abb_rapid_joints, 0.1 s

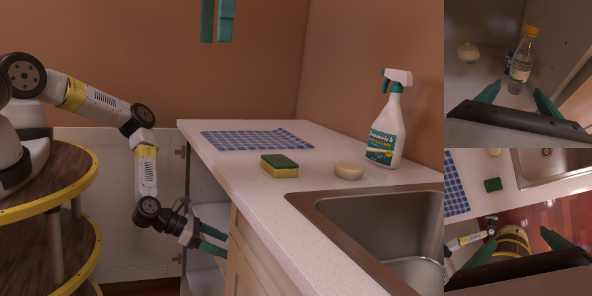R joints 2 6 -1 88 -9 85 -2, 515 -240 1220, 0 0 -100, 0 -100 0, 110. L joints 34 104 36 105 -22 -69 -61, 648 -13 618, 89 -23 -40, -25 -97 0, 83. Camera 343 -854 1191, 30 91 -28, 95 -29 6
T_ROB_R: MoveAbsJ [2.2,6.4,-0.9,88.0,-9.1,85.1,-2.3], vmax, fine, tool0;
T_ROB_R: g_MoveTo 110.0;
T_ROB_L: MoveAbsJ [34.1,104.4,36.4,105.5,-22.4,-68.7,-60.9], vmax, fine, tool0;
T_ROB_L: g_MoveTo 82.5;

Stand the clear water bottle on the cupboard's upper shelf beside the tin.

T_ROB_L: MoveAbsJ [36.0,104.0,34.2,110.8,-24.2,-73.1,-61.2], vmax, fine, tool0;
